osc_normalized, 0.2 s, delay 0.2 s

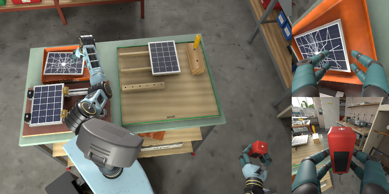R 551 -274 1154, 82 50 -27, 53 -85 3, 34, tips 19 -24 130, 19 26 131, -19 25 131, -19 -25 131. L 287 724 943, -21 30 -93, 55 -75 -37, 50, tips 19 33 131, 19 -33 131, -19 -33 131, -19 34 131. Base. Camera 41 -169 2145, 29 34 -89, 77 -64 1

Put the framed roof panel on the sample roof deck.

[0.000, 0.000, 0.000, 0.000, 0.000, 0.000, 0.65, 0.000, 0.000, 0.000, 0.000, 0.000, 0.000, 0.000, 0.000, 0.000, 0.000, 0.000, 0.000, 0.012, -0.007, 0.059, 0.042, 0.040, -0.042, 0.28, -0.002, -0.033, 0.000, 0.000, 0.032, -0.004, 0.000, 0.028, -0.001, 0.000, -0.032, -0.001, 0.000, 0.000, 0.000]
